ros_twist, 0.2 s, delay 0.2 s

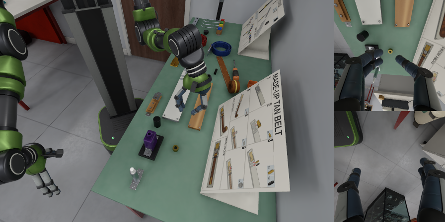R 635 -245 906, 0 0 -100, 100 0 0, 126, tips 0 -75 146, 12 74 147, -12 74 147. L 618 268 1025, 10 -22 -97, 72 69 -8, 27, tips 0 23 145, 12 -22 147, -12 -21 146. Base. Camera 957 72 1507, -58 20 -79, 33 94 -1

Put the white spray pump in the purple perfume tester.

right_twist: {linear: {x: 0.000, y: 0.000, z: 0.000}, angular: {x: 0.00, y: 0.00, z: 0.00}}
right_gripper: {position: 0.126}
right_thumb: {thumb_x: 0.000, thumb_y: 0.000, thumb_z: 0.000}
right_index: {index_x: 0.000, index_y: 0.000, index_z: 0.000}
right_middle: {middle_x: 0.000, middle_y: 0.000, middle_z: 0.000}
left_twist: {linear: {x: 0.105, y: -0.205, z: -0.016}, angular: {x: 0.12, y: 0.10, z: -0.34}}
left_gripper: {position: 0.027}
left_thumb: {thumb_x: 0.000, thumb_y: 0.000, thumb_z: 0.000}
left_index: {index_x: 0.000, index_y: 0.000, index_z: 0.000}
left_middle: {middle_x: 0.000, middle_y: 0.000, middle_z: 0.000}
cmd_vel: {linear: {x: 0.000, y: 0.000}, angular: {z: 0.00}}
